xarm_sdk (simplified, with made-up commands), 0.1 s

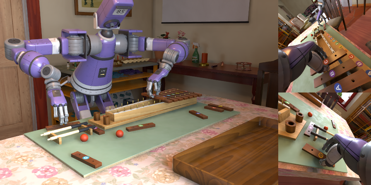R 449 -400 43, 0 0 -100, 100 -10 0, 37, tips 15 21 124, 24 73 125, 6 73 125, -10 40 66. L 475 83 102, 0 0 -100, -17 99 0, 24, tips 15 -28 124, 24 -67 125, 6 -66 125, -10 -43 56. Base. Camera 1626 -759 448, -82 53 -23, 54 84 0
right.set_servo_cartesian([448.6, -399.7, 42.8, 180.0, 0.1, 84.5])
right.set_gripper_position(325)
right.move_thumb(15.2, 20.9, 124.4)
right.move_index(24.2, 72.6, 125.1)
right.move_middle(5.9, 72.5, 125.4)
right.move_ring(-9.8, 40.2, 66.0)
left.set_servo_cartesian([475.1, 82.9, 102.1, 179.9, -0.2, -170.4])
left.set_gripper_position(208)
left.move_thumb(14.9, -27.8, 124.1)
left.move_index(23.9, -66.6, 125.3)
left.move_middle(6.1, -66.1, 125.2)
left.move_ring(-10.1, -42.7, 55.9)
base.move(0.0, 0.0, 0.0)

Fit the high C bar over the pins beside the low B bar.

right.move_thumb(15.4, 20.7, 124.4)
right.move_index(24.2, 72.7, 125.1)
right.move_middle(5.8, 72.6, 125.3)
right.move_ring(-9.8, 40.2, 66.1)
left.set_servo_cartesian([475.1, 84.0, 98.6, 179.9, -0.1, -171.1])
left.set_gripper_position(79)
left.move_thumb(15.9, -38.7, 121.5)
left.move_index(23.4, -61.8, 124.3)
left.move_middle(5.9, -60.7, 123.4)
